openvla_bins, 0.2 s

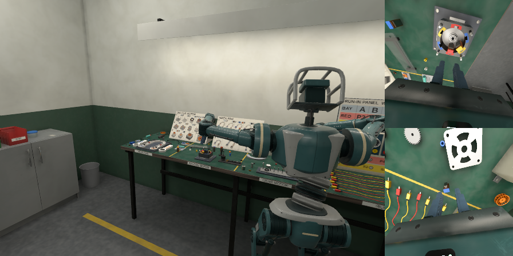R 862 197 1453, -2 97 24, -20 -24 95, 30. L 81 110 1610, -23 90 37, -48 23 -85, 22. Base. Camera 611, 2 -97 -23

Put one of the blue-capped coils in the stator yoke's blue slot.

128 141 131 128 128 128 69 128 128 128 128 128 128 51 128 128 128
